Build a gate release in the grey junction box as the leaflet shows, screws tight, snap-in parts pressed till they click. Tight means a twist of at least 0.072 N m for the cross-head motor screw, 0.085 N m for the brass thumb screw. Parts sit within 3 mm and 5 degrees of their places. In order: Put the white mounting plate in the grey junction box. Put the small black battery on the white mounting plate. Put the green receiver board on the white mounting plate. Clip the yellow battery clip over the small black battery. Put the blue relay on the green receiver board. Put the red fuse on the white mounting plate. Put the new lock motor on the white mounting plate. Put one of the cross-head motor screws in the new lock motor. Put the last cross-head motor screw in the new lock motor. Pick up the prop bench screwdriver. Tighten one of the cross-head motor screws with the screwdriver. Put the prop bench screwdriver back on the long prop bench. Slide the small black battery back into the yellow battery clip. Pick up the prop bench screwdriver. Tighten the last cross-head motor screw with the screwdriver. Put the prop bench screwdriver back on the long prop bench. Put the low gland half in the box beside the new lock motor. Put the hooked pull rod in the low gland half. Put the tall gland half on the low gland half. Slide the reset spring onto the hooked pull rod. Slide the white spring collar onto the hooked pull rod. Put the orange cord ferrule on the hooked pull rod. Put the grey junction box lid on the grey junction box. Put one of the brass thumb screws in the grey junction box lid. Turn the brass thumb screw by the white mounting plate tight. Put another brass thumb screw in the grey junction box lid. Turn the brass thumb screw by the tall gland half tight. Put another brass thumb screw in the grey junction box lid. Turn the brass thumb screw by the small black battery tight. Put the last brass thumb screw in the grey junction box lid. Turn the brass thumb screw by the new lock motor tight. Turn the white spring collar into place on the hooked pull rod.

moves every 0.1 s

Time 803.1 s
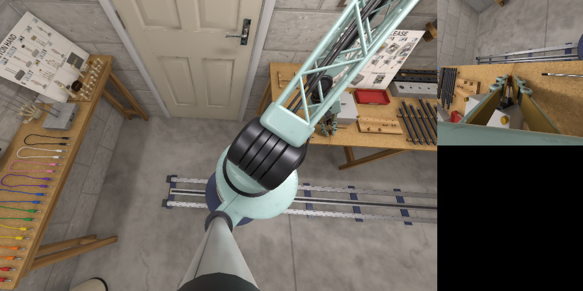C568 R649694347556577469421561508013e616513391 E455569

hold
hold
R500500500500500501500
R500500500500500504500
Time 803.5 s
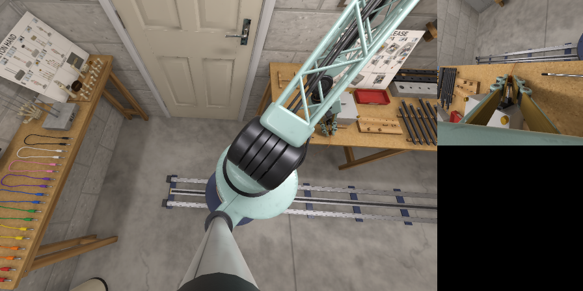C568 R649694347556577469421561508012e616513390 E455569

R501499500501500508500
R502499500501500510500
R502499499501500509500
R501499500501499506500
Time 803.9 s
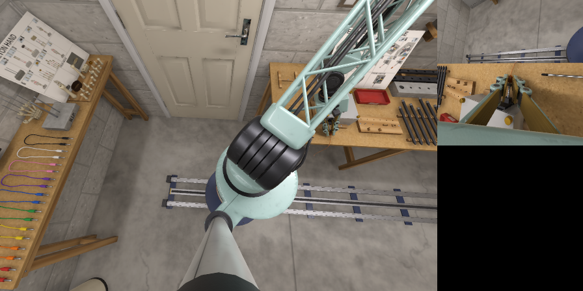C568 R649694347546583469414550508012e618506383 E455569

hold
hold
hold
R500500500500501500512
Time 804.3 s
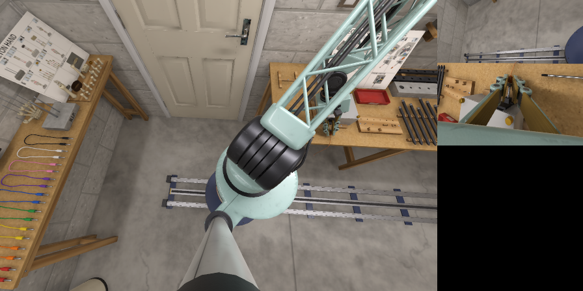C568 R649694347545584470413549508012e619505381 E455569

hold
R500500500500500500500
hold
R499499500
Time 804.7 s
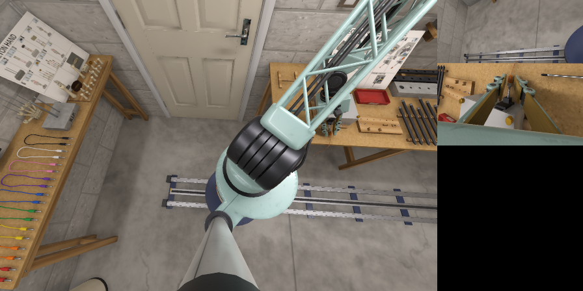C568 R649694347545584470413549508024e619505381 E455569

R497495502
R495490504
R493487505
R494489504
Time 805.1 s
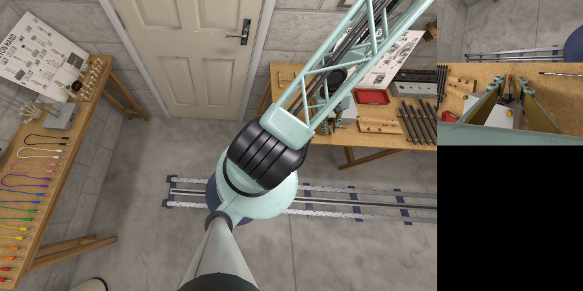C568 R647690349545584470413549508024e615501381 E455569

R496494502
R499498501
hold
hold
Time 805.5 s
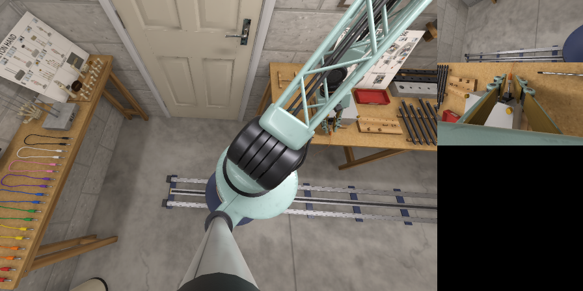C568 R646688349545584470413549508024e614499380 E455569

hold
hold
hold
hold
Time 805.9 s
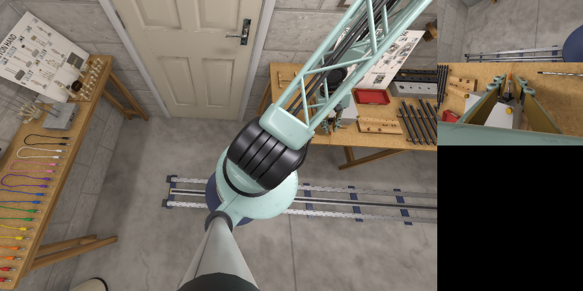C568 R646688349545584470413549508024e614499380 E455569

hold
hold
R500493500
R500484500
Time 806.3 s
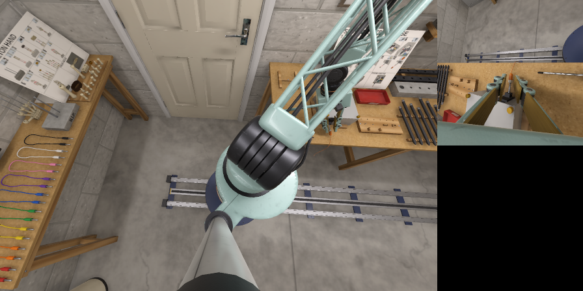C568 R646686349545584470413549508024e613498380 E455569

R500475500
R501469501500500500526
R500466503
R500464506
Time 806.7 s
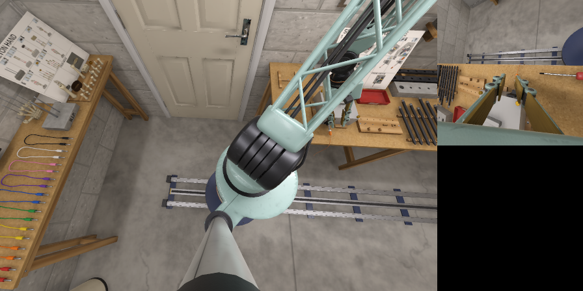C568 R646674350545584471413549508029e606485372 E455569

R500465509
R501467509
R501475508
R501484505
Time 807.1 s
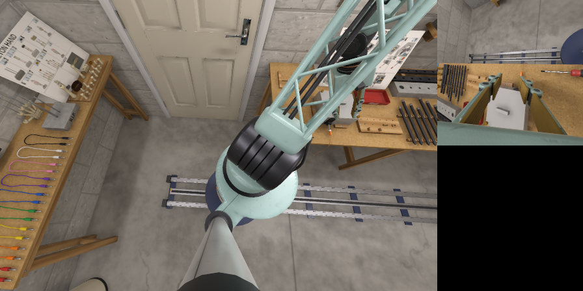C568 R646660353545585471413549508050e596473364 E455569

R500492502
R500498501
hold
hold
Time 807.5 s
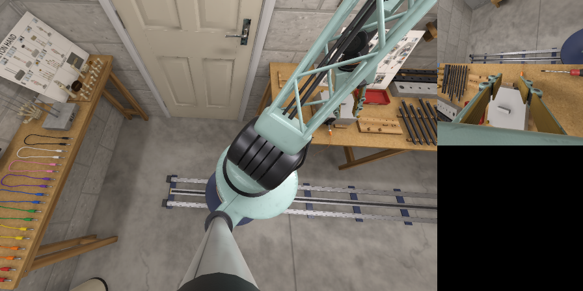C568 R646659354545584470413549508050e594471363 E455569

hold
hold
hold
hold
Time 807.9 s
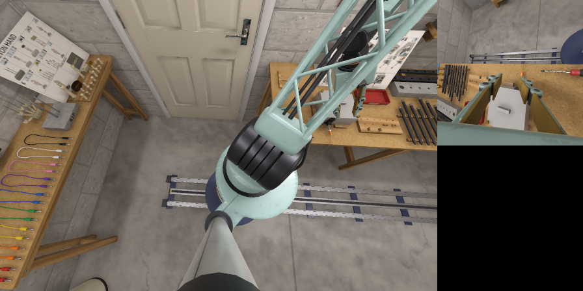C568 R646659354545584470413549508050e594471363 E455569

hold
hold
hold
hold
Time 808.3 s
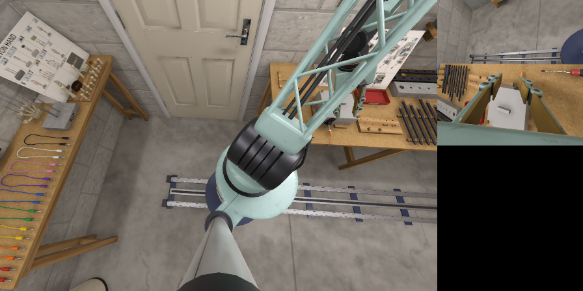C568 R646659354545584470413549508050e594471363 E455569

done
